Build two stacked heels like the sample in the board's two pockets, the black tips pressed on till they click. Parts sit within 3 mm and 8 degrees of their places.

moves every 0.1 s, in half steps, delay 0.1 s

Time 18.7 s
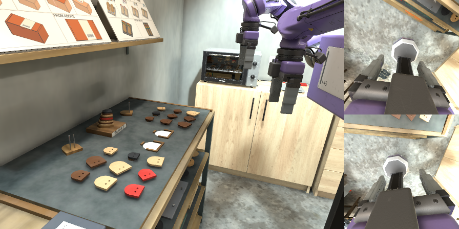C521 R572539485500600500508500600094e628480548 L579555410500600500508500600094e601483331

hold
L498500501
L493500504501498504500
L481502505503494510500
L468502511505488516500
L451500516511484522500
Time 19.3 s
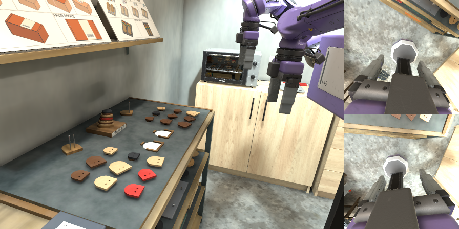C521 R572539485500600500508500600094e628480548 L577556411497600501506499600094e601483332

L435498522514480530500
L423492529520476538500e504492505
L411486536525474544500e505490506
L403476546534472547500e505488506
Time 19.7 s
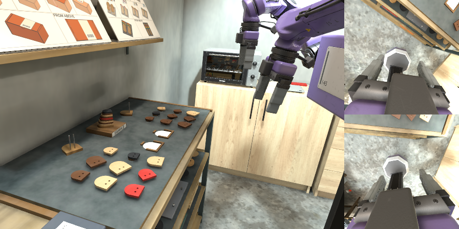C521 R572539485500600500508500600094e628480548 L567555415481598507496492600094e600483332

L399466554540474550500e504490505
L400454561548476549500e504490505
L406444569556480547500e505490506
L417434578563486542500e505490506
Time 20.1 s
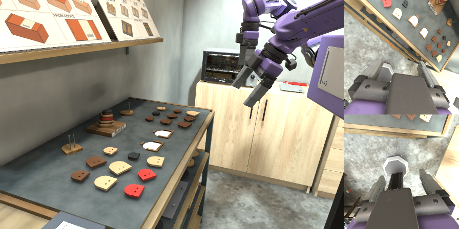C521 R572539485500600500508500600094e628480548 L551550423455586523487468594094e601481333

L433428586569494537500e505490506
L455424591571504530500e505490506
L479426595569516521500e505488506
L505432594566528511500e506488508
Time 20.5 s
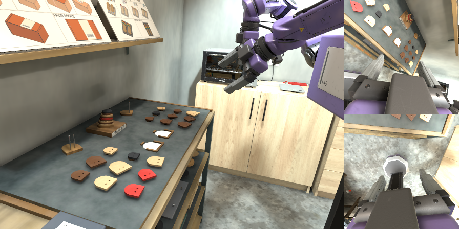C521 R572539485500600500508500600094e628480548 L541539436439563548493435576094e601479335

L529442590558538502500e505490506
L555458579548548492500e505490506
L576480565532556482500e504492505
L591506545515562475500e504492505
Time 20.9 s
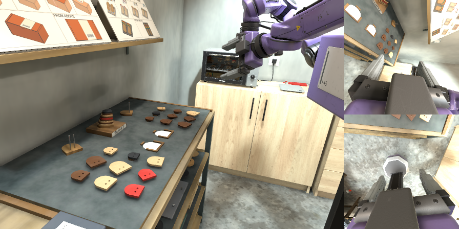C521 R572539485500600500508500600094e628480548 L545530450451543576506415552094e602477336

L598532518496564470500e504494505
L596558488476562468500e504494505
L589582454456556469500e504494505
L569598420439546472500e504494505
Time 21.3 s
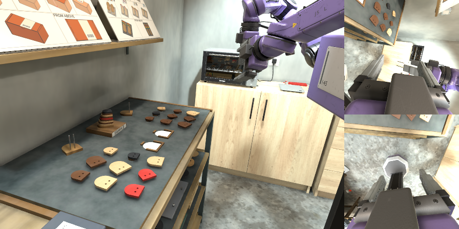C521 R572539485500600500508500600094e628480548 L560535454485549586510414551094e603476337

L546604392427536477500e504494505
L523602370421524482500e502494506
L502592357419514489500e502494506
L485578352418506495500e502494506
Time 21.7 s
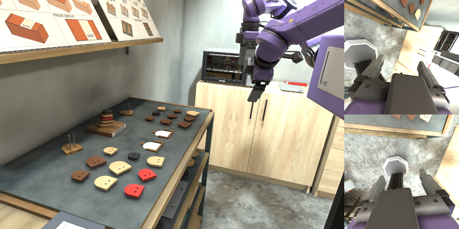C521 R572539485500600500508500600094e628480548 L567551438508577563513436576094e603475337

L472562352420498500500e502494506
L465546359425494507500e502494506
L460532372434490510500e502494506
L460520388445490511500e501496504
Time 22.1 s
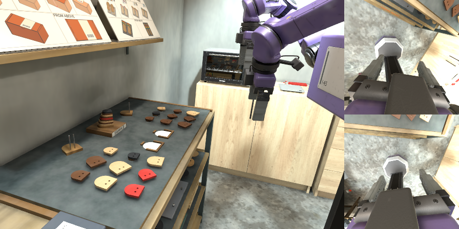C521 R572539485500600500508500600094e628480548 L563561415508596527513472595094e604475338

L465510410455490511500e501496504
L473504432466492509500e501496504
L482500456477494506500e501496504
L490500475
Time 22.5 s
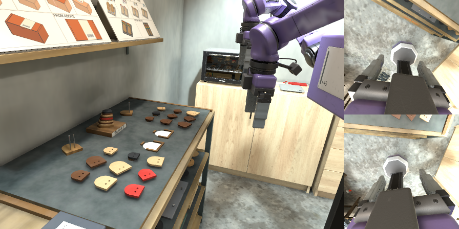C521 R572539485500600500508500600094e628480548 L558563401501600504509496600094e604474338

hold
hold
hold
hold
B501500501
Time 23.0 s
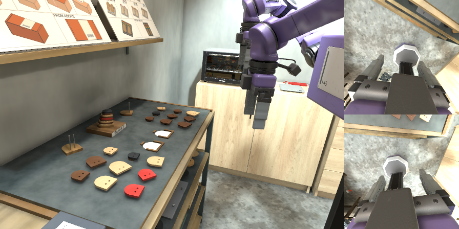C521 R572539485500600500508500600094e628480548 L557563399500600500508500600094e604474338

B508500508
B520500520
L496502498500500500500 B535501535
R489504496 B548502548
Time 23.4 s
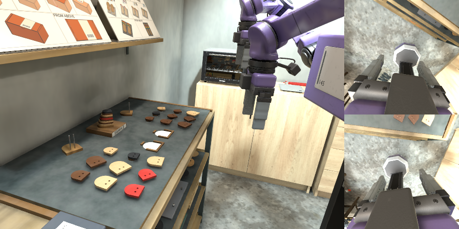C521 R567538483499600500504500600094e622480548 L554562396500600500504500600094e603474337

R488504494 B557503556
B561503560
L500500497 B562503560
B558503557
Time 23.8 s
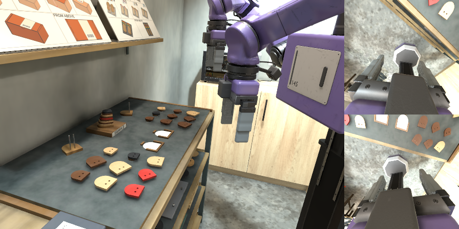C521 R534539465500600500488500599094e582480539 L536563378500600500487500599094e596474329

B551503551
B540502540
B527501525
B513501510
